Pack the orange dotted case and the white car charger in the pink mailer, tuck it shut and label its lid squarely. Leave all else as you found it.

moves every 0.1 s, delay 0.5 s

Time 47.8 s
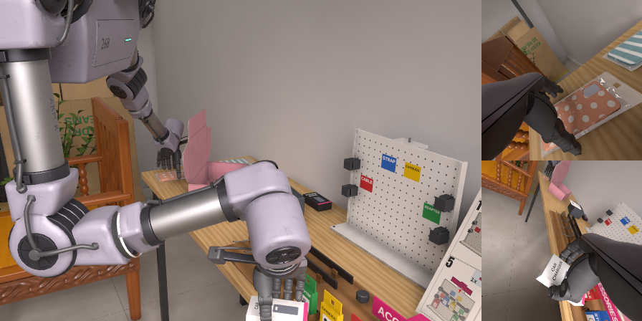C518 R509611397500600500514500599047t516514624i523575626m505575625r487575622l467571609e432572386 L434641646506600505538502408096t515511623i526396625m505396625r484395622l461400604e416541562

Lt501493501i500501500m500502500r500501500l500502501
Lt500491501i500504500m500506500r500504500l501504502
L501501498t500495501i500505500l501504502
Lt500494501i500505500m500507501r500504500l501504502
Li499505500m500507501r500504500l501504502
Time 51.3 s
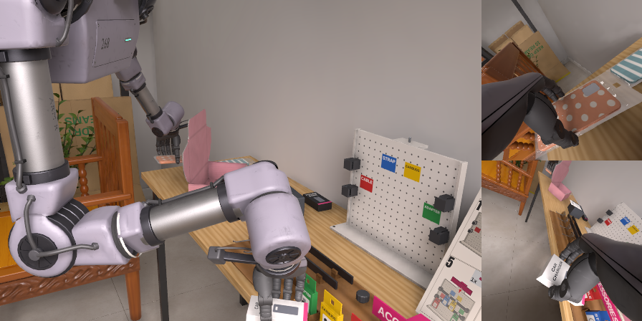C518 R509611397500600500514500599047t515513624i523575625m505575625r487575622l467571609e432572386 L433625646506600505538503408074t515500624i524411625m505411625r485411622l464417609e407520573

Ri500491498r499498500l499499500 L473509451505491507500
Ri500491498r499498500l499499500 L475506449505490506500
Ri500491498r499498500l499499500 L478501448506490505500
Rt501516498i500492499r499498500l499499500 L482498446506490503500
Ri500492499r499498500l499499500 L486496445504491502500
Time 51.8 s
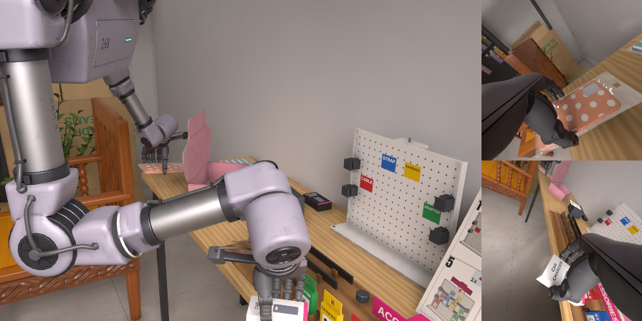C518 R509611397500600500514500599047t515513624i523575626m505575625r487575622l467571609e432572386 L421630629493599512548514414074t515500624i524411625m505411625r485411622l464417609e400521569

Ri500491499r499498500l498499500 L489496443502490502500
Ri500491499r499498500l498499500 L493495444499490501500
Rt502515498i500491499l498499500 L498495444497490500500
Ri500491498r500497499l498499500 L502494446495491499500
L507495444492492498500
